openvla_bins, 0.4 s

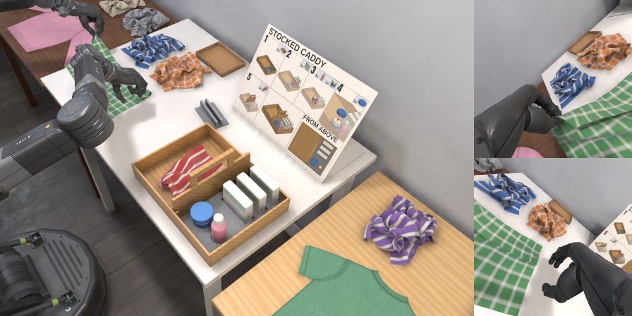R -347 -203 1347, -1 65 76, 78 -47 41, 40, tips 15 19 124, 24 74 125, 7 74 125, -10 40 66, -21 39 59. L -511 -457 1508, 10 60 79, -83 49 -27, 0, tips 13 -36 125, 24 -47 125, 7 -50 127, -10 -43 56, -22 -42 51. Base. Camera 1805, 1 -65 -76

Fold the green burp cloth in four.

128 128 128 128 128 128 107 128 128 128 128 128 128 128 128 128 128 128 128 128 128 128 152 108 136 121 119 136 0 128 128 128 128 128 128 128 128 128 128 128 128 128 128 128 128 128 128
